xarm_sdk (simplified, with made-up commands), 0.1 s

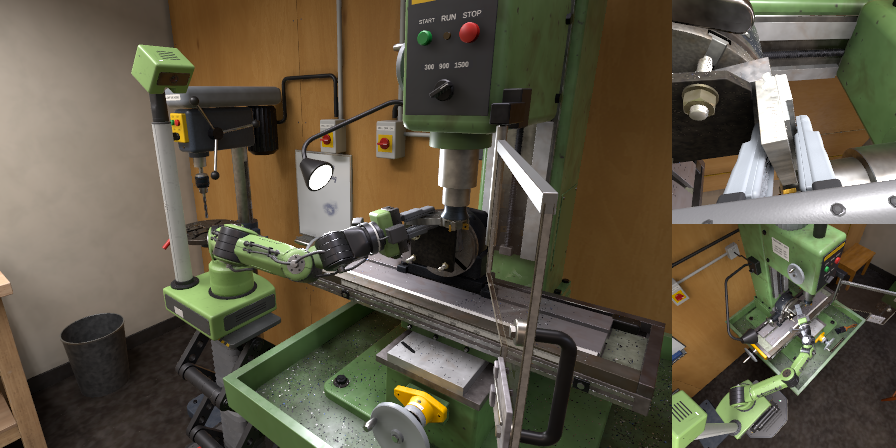R 131 -617 441, 85 -48 20, -9 24 97, 23. Camera -621 -1016 695, 71 63 -30, 66 -75 -2
arm.set_servo_cartesian([131.2, -617.1, 440.7, 78.2, 9.4, 58.7])
arm.set_gripper_position(210)

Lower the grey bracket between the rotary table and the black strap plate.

arm.set_servo_cartesian([126.9, -618.3, 436.6, 79.8, 5.6, 58.9])
arm.set_gripper_position(167)
